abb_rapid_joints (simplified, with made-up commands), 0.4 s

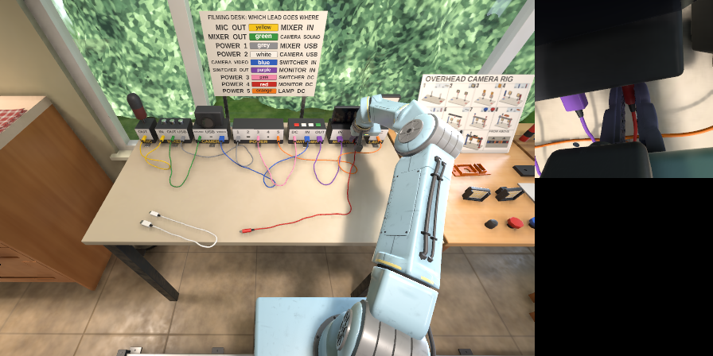R joints 27 65 31 58 -46 53 -11, 777 -168 848, 33 0 -94, -1 -100 0, 10. Torso joints 484. Base. Head 0 49. Camera 17 185 1469, 66 0 -75, 0 -100 0
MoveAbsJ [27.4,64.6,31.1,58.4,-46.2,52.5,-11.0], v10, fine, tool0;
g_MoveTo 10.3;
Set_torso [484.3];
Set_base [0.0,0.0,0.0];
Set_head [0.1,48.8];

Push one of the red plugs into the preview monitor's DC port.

MoveAbsJ [26.9,65.4,31.2,56.6,-46.2,52.8,-11.7], v20, fine, tool0;
g_MoveTo 0.0;
Set_base [0.1,0.1,0.0];
Set_head [0.0,48.8];
